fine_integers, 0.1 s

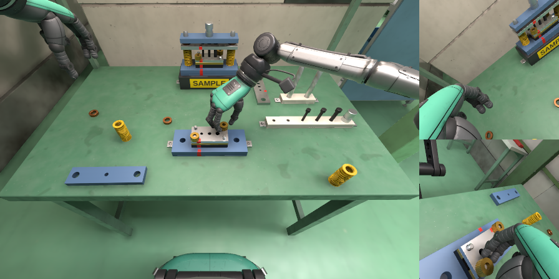R 501 -45 76, 3 3 -100, -45 90 1, 30, tips 15 24 125, 24 69 126, 6 70 125, -10 40 66, -21 39 59. L 518 286 260, -1 1 -100, -100 0 1, 71, tips 15 -4 124, 24 -89 125, 6 -89 125, -10 -40 66, -21 -39 59. Base. Head 0 44. Camera 139 0 461, 62 0 -79, 0 -100 0
50059,-4522,7568,-7106,30253,279,2993,1509,2449,12465,2424,6928,12555,588,6954,12526,-953,3998,6602,-2135,3929,5932,51763,28650,26005,22204,-22167,-192,7056,1523,-372,12433,2358,-8925,12526,593,-8930,12538,-1019,-4049,6596,-2112,-3932,5921,0,0,0,12,7714

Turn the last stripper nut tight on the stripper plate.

49979,-4267,7596,-14785,27473,294,2994,1417,2395,12400,2422,6933,12553,586,6957,12518,-954,4001,6617,-2106,3924,5943,51714,28688,25983,22195,-22162,-192,7049,1515,-397,12435,2355,-8943,12525,589,-8948,12540,-1022,-4050,6601,-2150,-3930,5857,-9,2,2,10,7713
